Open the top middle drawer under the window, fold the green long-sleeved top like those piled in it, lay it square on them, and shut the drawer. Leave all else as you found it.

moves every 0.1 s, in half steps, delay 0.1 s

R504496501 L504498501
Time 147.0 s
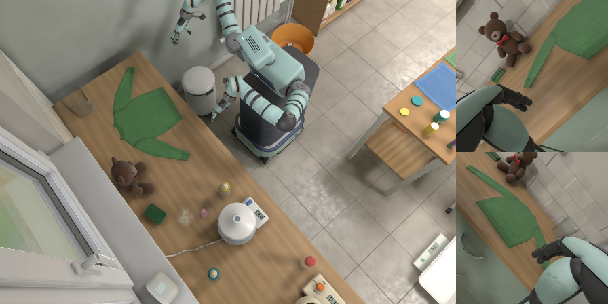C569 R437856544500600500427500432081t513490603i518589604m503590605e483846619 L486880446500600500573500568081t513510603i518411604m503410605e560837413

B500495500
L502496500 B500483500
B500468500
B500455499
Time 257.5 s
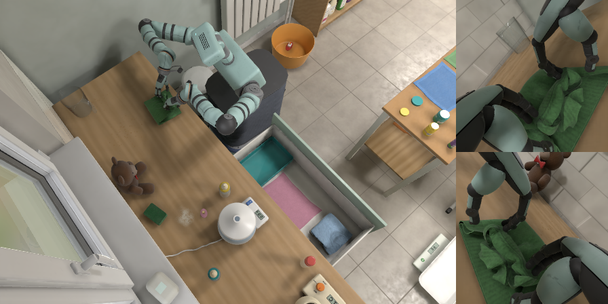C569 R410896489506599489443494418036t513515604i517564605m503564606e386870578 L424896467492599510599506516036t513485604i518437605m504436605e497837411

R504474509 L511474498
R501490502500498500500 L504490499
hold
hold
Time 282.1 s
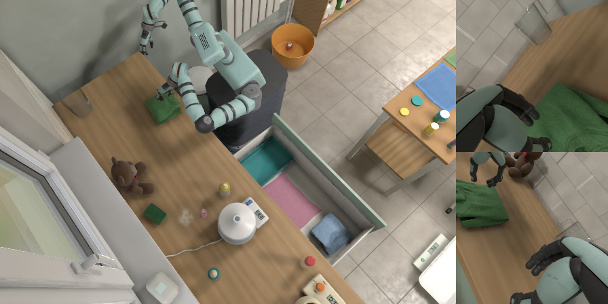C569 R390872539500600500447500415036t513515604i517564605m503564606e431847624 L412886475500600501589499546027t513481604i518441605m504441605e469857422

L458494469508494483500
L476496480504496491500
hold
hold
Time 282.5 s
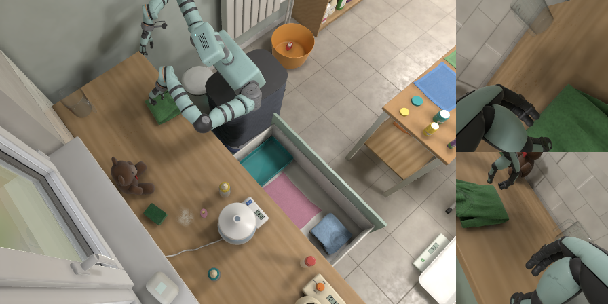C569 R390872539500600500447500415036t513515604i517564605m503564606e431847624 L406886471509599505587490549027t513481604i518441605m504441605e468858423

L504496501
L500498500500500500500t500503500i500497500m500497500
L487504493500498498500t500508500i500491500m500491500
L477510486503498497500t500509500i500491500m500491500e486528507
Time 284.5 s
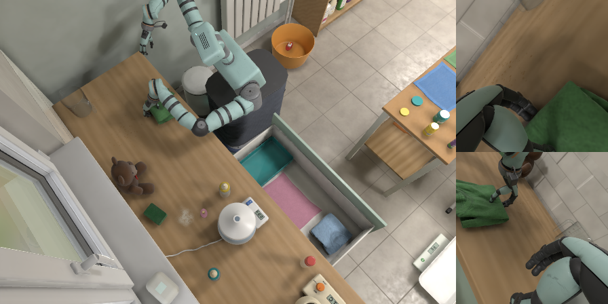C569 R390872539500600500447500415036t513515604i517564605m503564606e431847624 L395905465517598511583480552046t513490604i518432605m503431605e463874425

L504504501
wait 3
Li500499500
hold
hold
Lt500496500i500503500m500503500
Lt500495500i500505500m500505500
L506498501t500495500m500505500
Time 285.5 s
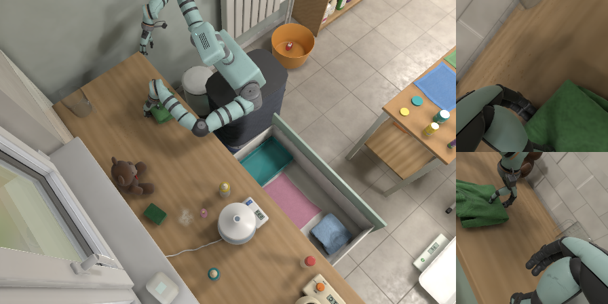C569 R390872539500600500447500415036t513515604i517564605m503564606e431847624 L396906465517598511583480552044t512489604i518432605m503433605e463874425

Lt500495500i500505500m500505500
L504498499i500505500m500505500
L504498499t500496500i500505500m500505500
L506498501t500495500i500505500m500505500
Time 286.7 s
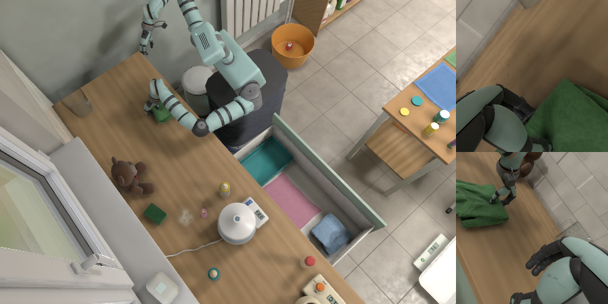C569 R390872539500600500447500415036t513515604i517564605m503564606e431847624 L396906466517598511583480552020t512483605i518450606m504450606e463874425

Li500507499m500506499
Li500507499m500506499
Lm500505500
Li500506499m500506500
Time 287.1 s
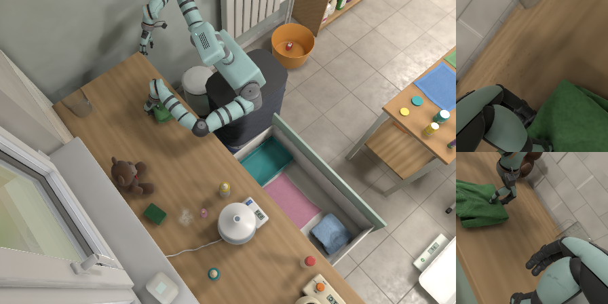C569 R390872539500600500447500415036t513515604i517564605m503564606e431847624 L396906466517598511583480552015t512484605i518456606m503456606e463874425

Li500506498m500506499
Lt502478495i499510496m501506497
Lt504463487i497518491m501510494
Lt506454478i496524485m501513491
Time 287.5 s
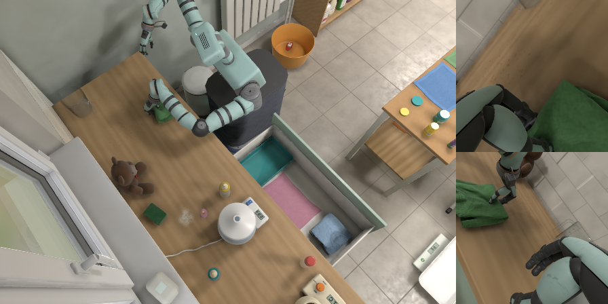C569 R390872539500600500447500415036t513515604i517564605m503564606e431847624 L396906466517598511583480552010t512482605i518460605m504459606e463874425

hold
hold
Lt506457478i496524485m501514492
Lt506456478
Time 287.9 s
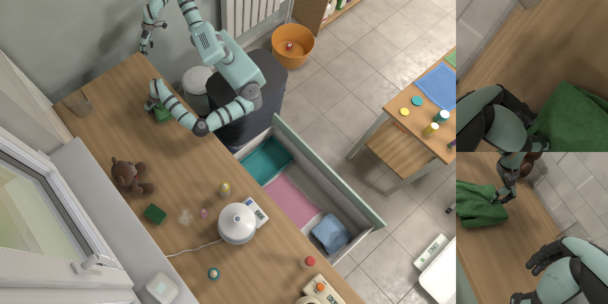C569 R390872539500600500447500415036t513515604i517564605m503564606e431847624 L396905466517598511583480552007t511479605i518460605m503459606e463874425

Li496525484m501515491
Lm502516491
Lt507455477
Li495525483
hold
hold
Lm502516490
hold
Li495525484
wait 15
L504492499502500499500
L506480501503500497500
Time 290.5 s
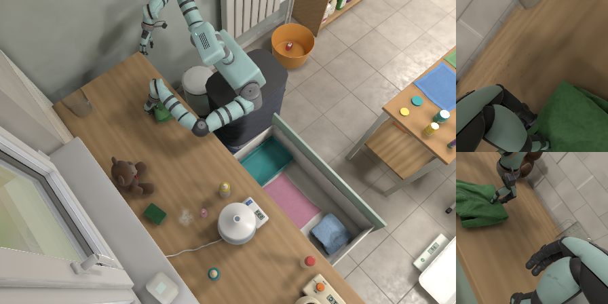C569 R390872539500600500447500415036t513515604i517564605m503564606e431847624 L396905466518598511583479552006t511479605i518461604m503459606e463873425

L508474502503500497500
L508472502503500497500t507455477
L507472504503500497500e496492507
L509472504503500497500
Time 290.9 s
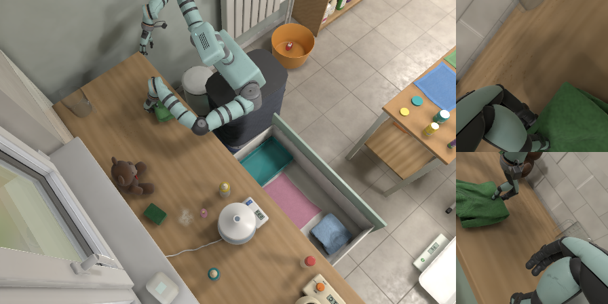C569 R390872539500600500447500415036t513515604i517564605m503564606e431847624 L398900467521597514582475552006t511479605i518461604m503459606e463870425

L510472502503500497500
L510472502503500497500
L513468505503500495500
L515464508503502495500
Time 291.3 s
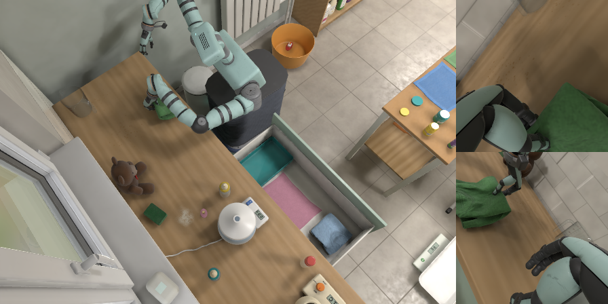C569 R390872539500600500447500415036t513515604i517564605m503564606e431847624 L399894468524596516581471551006t511479605i518461604m503459606e464865426

L517464508503502495500
L519464507
L519464507501502496500
L520466509503502495500
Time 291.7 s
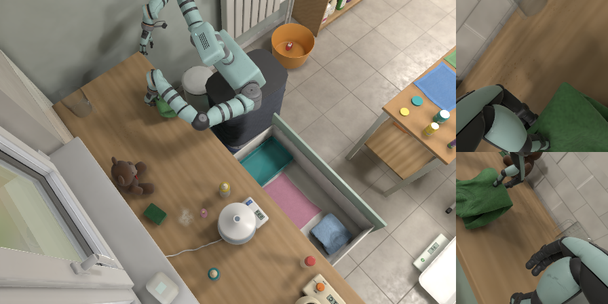C569 R390872539500600500447500415036t513515604i517564605m503564606e431847624 L403886469527595517581468549006t511479605i518461604m503459606e465859427

L520466509503502495500
L519466509503502495500
L521464507503504495500
L521462507503504497500e503484505
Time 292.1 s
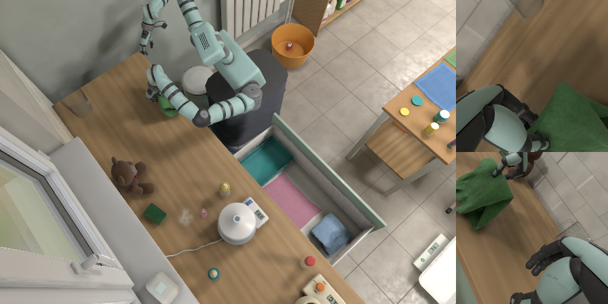C569 R390872539500600500447500415036t513515604i517564605m503564606e431847624 L407879472531593518581464547006t511479605i518461604m503459606e467852428

L521462507503504497500
L523462508503504495500
L523460508501506496500
L523462506501506496500
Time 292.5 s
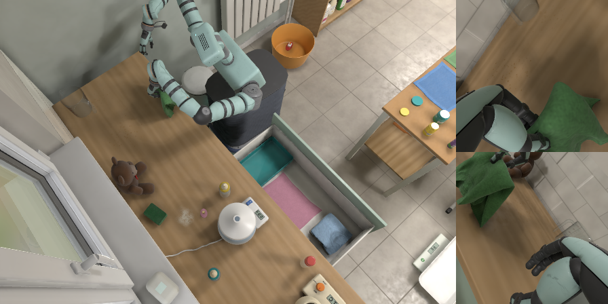C569 R390872539500600500447500415036t513515604i517564605m503564606e431847624 L411871473535592519581461543006t511479605i518461604m503459606e468847429

L523462506503504495500
L523466506503504495500
L516478504
hold
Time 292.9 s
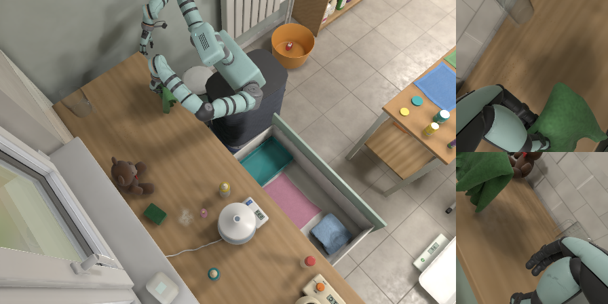C569 R390872539500600500447500415036t513515604i517564605m503564606e431847624 L415865475538591519581458540006t512479605i518461604m503459606e471842430

hold
L502498499
hold
hold
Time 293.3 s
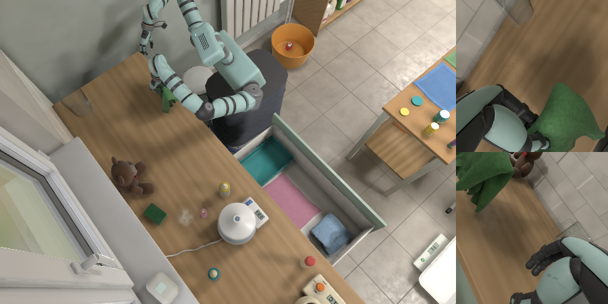C569 R390872539500600500447500415036t513515604i517564605m503564606e431847624 L415865475538591519581457540006t512479605i518461604m503459606e471842430

hold
hold
hold
hold
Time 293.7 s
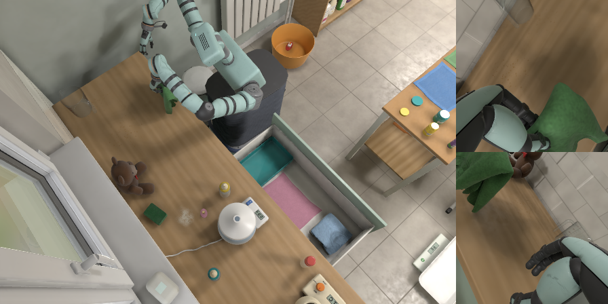C569 R390872539500600500447500415036t513515604i517564605m503564606e431847624 L415865475538591519581457540006t512479605i518461604m503459606e471842430

hold
hold
hold
hold
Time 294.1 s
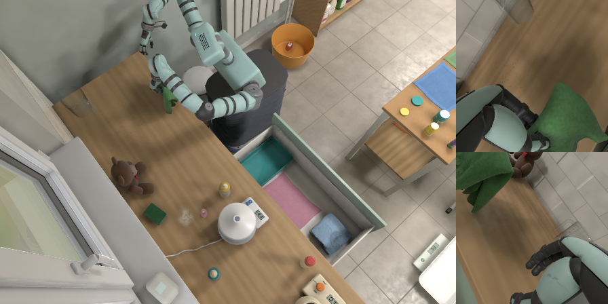C569 R390872539500600500447500415036t513515604i517564605m503564606e431847624 L415865475538590519581457540006t512479605i518461604m503459606e471842430

hold
hold
hold
hold
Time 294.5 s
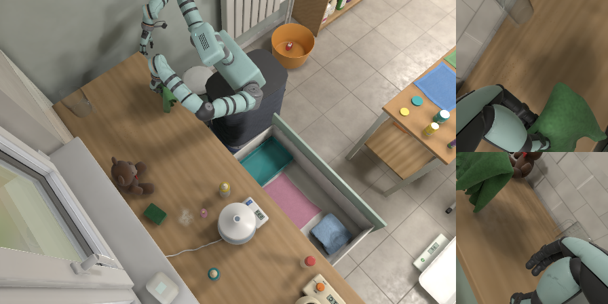C569 R390872539500600500447500415036t513515604i517564605m503564606e431847624 L415865475538590519581457540006t512479605i518461604m503459606e471842430

hold
hold
hold
hold
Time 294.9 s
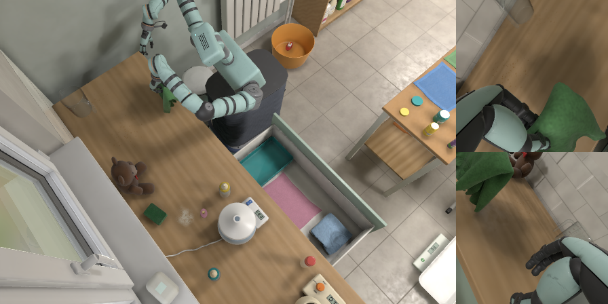C569 R390872539500600500447500415036t513515604i517564605m503564606e431847624 L415865475538590519581457540006t512479605i518461604m503459606e471842430

hold
hold
hold
hold
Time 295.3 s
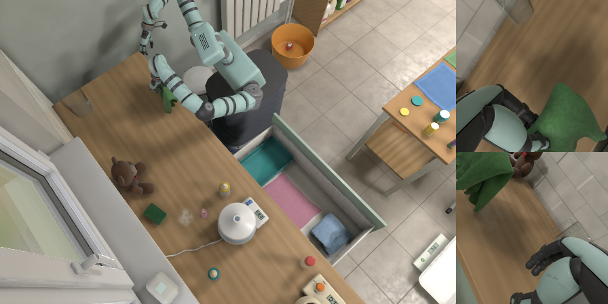C569 R390872539500600500447500415036t513515604i517564605m503564606e431847624 L415865475538591519581457540006t512479605i518461604m503459606e471842430

hold
hold
hold
hold
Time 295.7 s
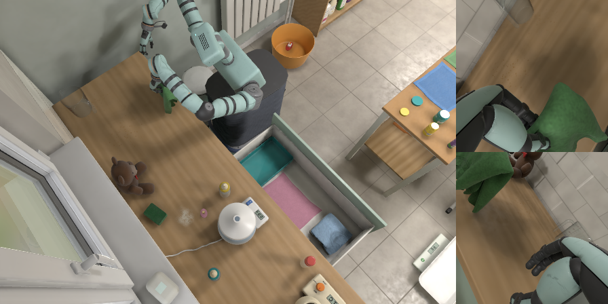C569 R390872539500600500447500415036t513515604i517564605m503564606e431847624 L415865475538591519581457540006t512479605i518461604m503459606e471842430

hold
hold
hold
hold
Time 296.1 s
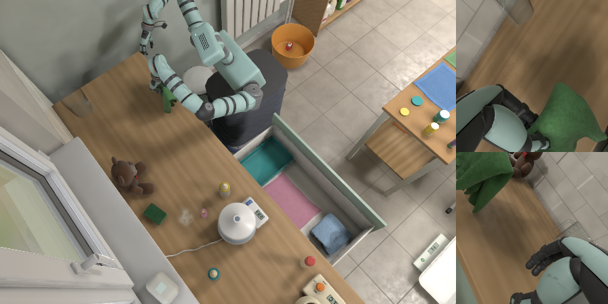C569 R390872539500600500447500415036t513515604i517564605m503564606e431847624 L415865475538590519581457540006t512479605i518461604m503459606e471842430

hold
hold
hold
hold
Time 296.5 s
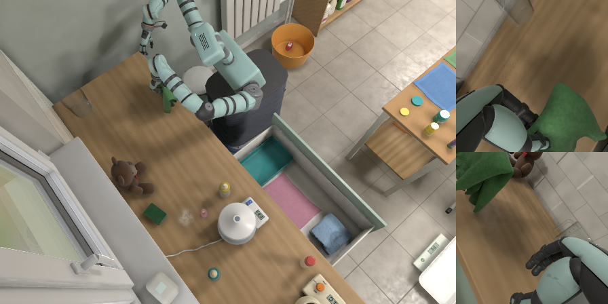C569 R390872539500600500447500415036t513515604i517564605m503564606e431847624 L415865475538590519581457540006t512479605i518461604m503459606e471842430

hold
hold
hold
hold
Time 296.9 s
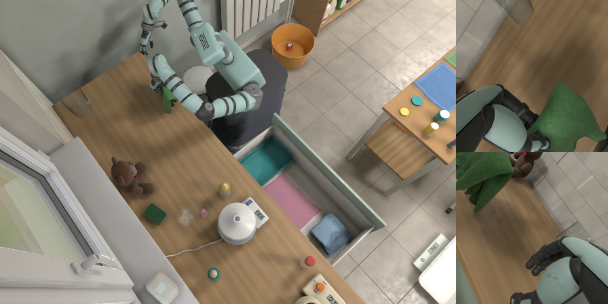C569 R390872539500600500447500415036t513515604i517564605m503564606e431847624 L415865475538591519581457540006t512479605i518461604m503459606e471842430

hold
hold
hold
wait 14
L513488491500504500500
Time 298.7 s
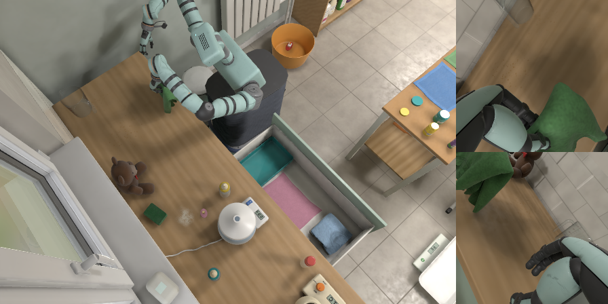C569 R390872539500600500447500415036t513515604i517564605m503564606e431847624 L415865475538590519581457540006t512479605i518461604m503459606e471842430

L521478480500506500500
L526476475500508500500
L526478475500508500500
L524482475500508500500
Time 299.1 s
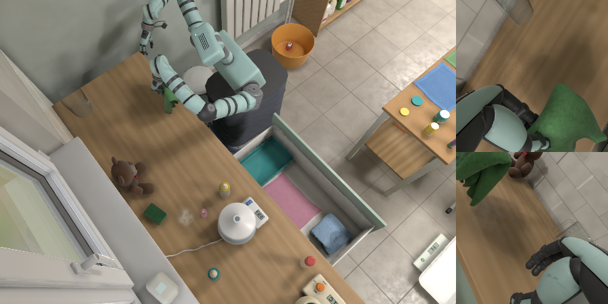C569 R390872539500600500447500415036t513515604i517564605m503564606e431847624 L419861471539591517583458536006t512479605i518461604m503459606e475840426

L526484475500510500500
L529488472500510500500
L533492467500510500500
L536492463500510500500
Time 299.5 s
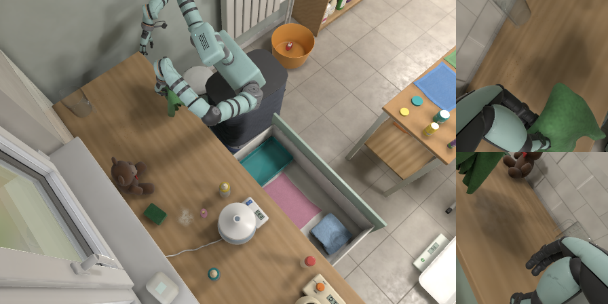C569 R390872539500600500447500415036t513515604i517564605m503564606e431847624 L425859465539591514585458531006t512479605i518461604m503459606e481840420

L536492461500510500500e534500469
L534494461500512498500t506455476e538496472
L534494463500512498500
L534496463500510500500
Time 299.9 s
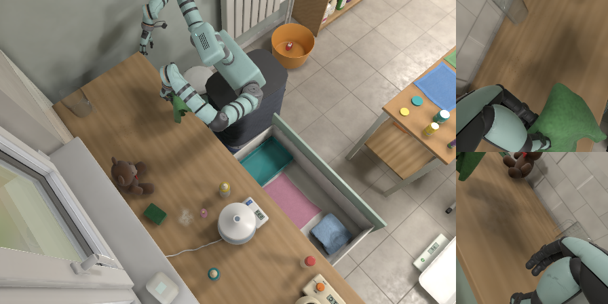C569 R390872539500600500447500415036t513515604i517564605m503564606e431847624 L432858456541591511588458523006t512479605i518461604m503459606e489839413

L534496463500510500500
L534494463500512500500
L534494463500510500500e538500480
L534496461499510498500e540500481
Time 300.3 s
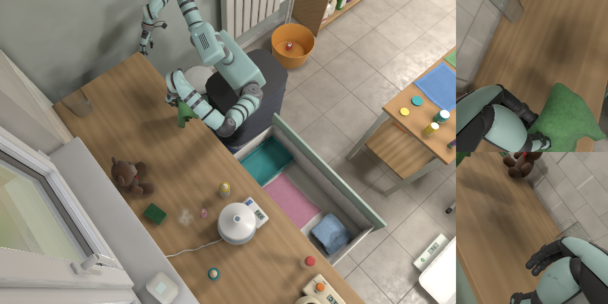C569 R390872539500600500447500415036t513515604i517564605m503564606e431847624 L439858448541591508590458516006t512479605i518461605m503459606e498841408

L531496464499510498500e533504483
L519496480500506500500e521504489
L508498494
hold
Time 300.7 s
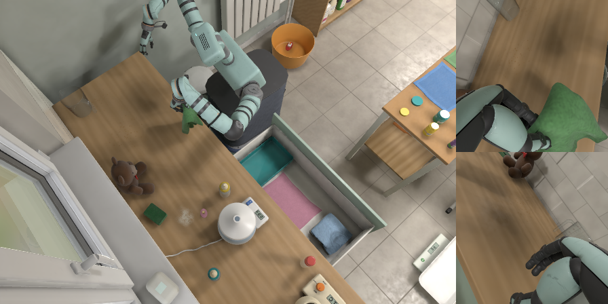C569 R391872539500600500447500415036t513515604i517564605m503564606e431847624 L444858442542591505590458511006t513479605i518461605m503459606e503841406

hold
hold
L502496500
hold
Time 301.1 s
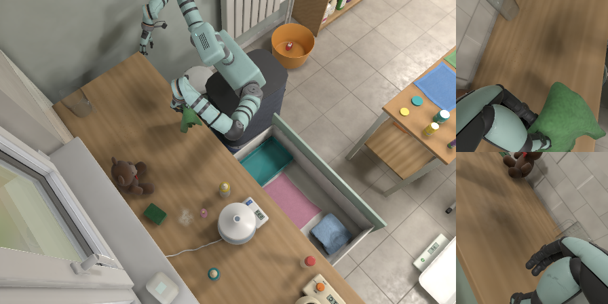C569 R390872539500600500447500415036t513515604i517564605m503564606e431847624 L444858442542591505590458511006t513479605i518461605m503459606e503841406

L502496500
hold
hold
hold
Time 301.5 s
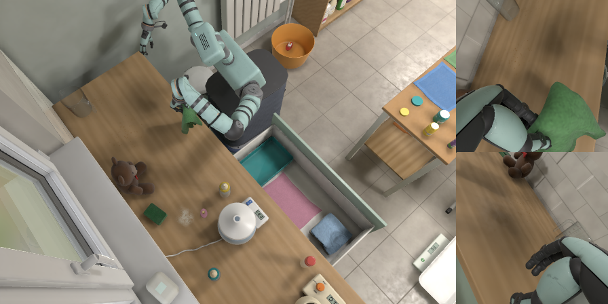C569 R390872539500600500447500415036t513515604i517564605m503564606e431847624 L444858442542591505590458511006t513479605i518461605m503459606e503841406

hold
hold
B497501501
B487504503
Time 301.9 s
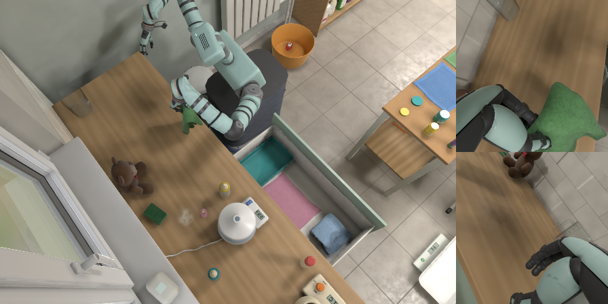C569 R390872539500600500447500415036t513515604i517564605m503564606e431847624 L444858442542591505590458511006t513479605i518461605m503459606e503841406

B474508507
B462511510
B452514513
B446516514
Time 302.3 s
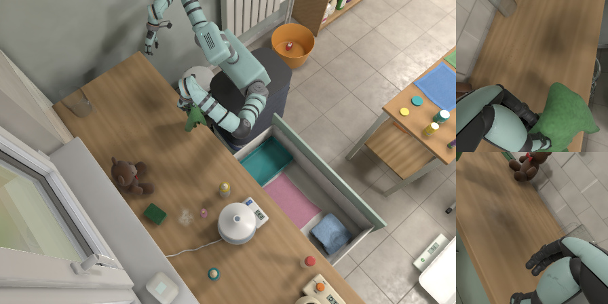C569 R403872540500600500449500414036t513515604i517564605m503564606e445847627 L459858444542591506590458513006t513479605i518461605m503459606e523840411

B443516515
B444516515
B448515514
B456512511
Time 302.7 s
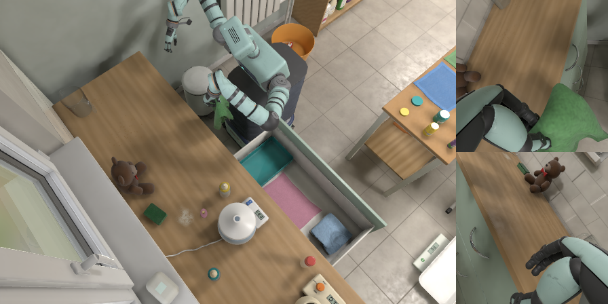C569 R428872543500600500453500412036t513515604i517564605m503564606e464847632 L488857450541591508589458517006t513479605i518461605m503459606e552841419

B467509509
R496502501500500500500 B481506506
R494502499
hold
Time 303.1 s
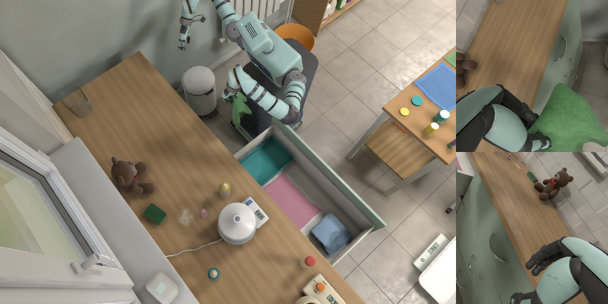C569 R440872546500600500455500411036t513515604i517564605m503564606e471847634 L503857454541591509589458519006t513478605i518461605m503459606e563841423

hold
hold
hold
hold
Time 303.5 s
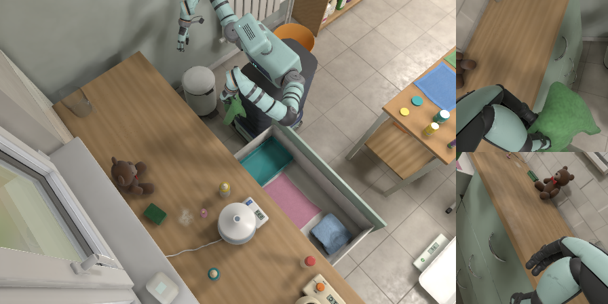C569 R439872545500600500455500411036t513515604i517564605m503564606e472847634 L501858453541591509588458519006t513478605i518461605m503459606e563840423

hold
hold
hold
hold
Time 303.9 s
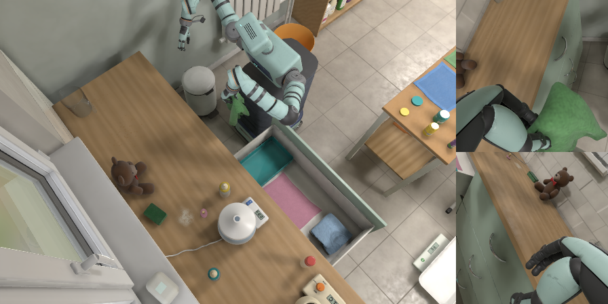C569 R439872545500600500455500411036t513515604i517564605m503564606e472847634 L501858453541591509589458519006t513478605i518461605m503459606e563841423

hold
hold
hold
hold
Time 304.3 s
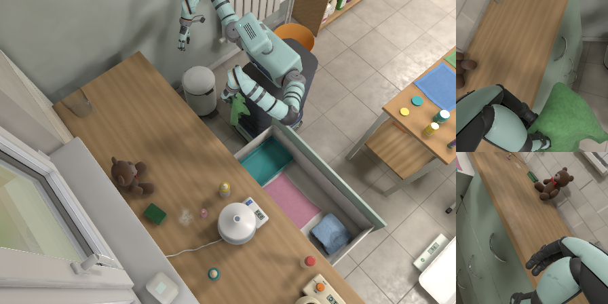C569 R439872545500600500455500411036t513515604i517564605m503564606e472847634 L501858454541591509589458519006t512478605i518461605m503459606e563841423

hold
hold
hold
hold
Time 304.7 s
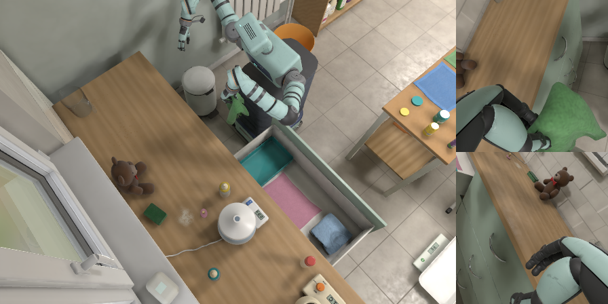C569 R439872545500600500455500411036t513515604i517564605m503564606e472847634 L501858453541591509589458519006t512478605i518461605m503459606e563841423

hold
hold
hold
hold
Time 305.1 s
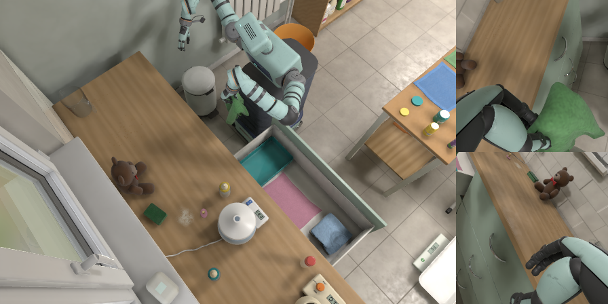C569 R439872545500600500455500411036t513515604i517564605m503564606e472847634 L501858453541591509589458519006t512478605i518461605m503459606e563841423

hold
hold
hold
hold
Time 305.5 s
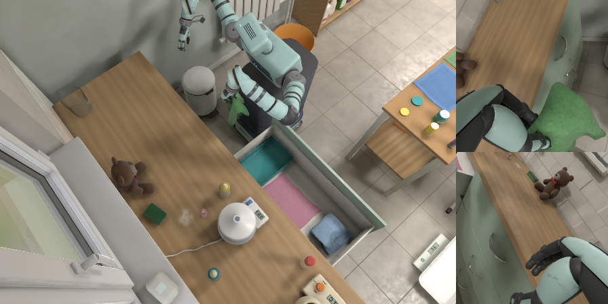C569 R439872545500600500455500411036t513515604i517564605m503564606e472847634 L501858453541591509589458519006t512478605i518461605m503459606e563841423

hold
hold
hold
hold
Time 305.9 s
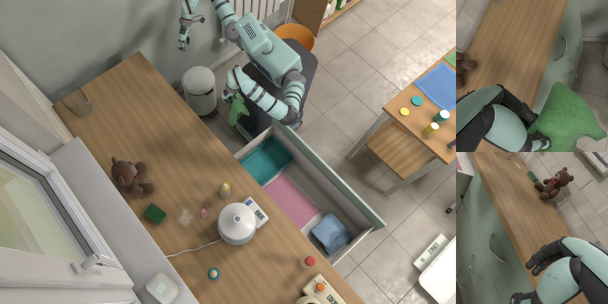C569 R439872545500600500455500411036t513515604i517564605m503564606e472847634 L501858453541591509589458519006t512478605i518461605m503459606e563841423

hold
hold
hold
hold
